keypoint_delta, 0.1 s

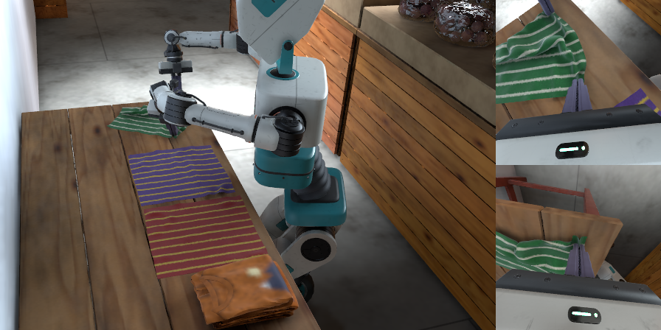R -226 1044 2117, 11 94 -32, 95 0 31, 2. L -217 1044 1872, 10 86 51, 98 1 -21, 2. Base. Camera 1864, 3 53 85, 100 -6 0

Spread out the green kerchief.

R490474495495502502504502504 L510475492493502501483502497 B500500500
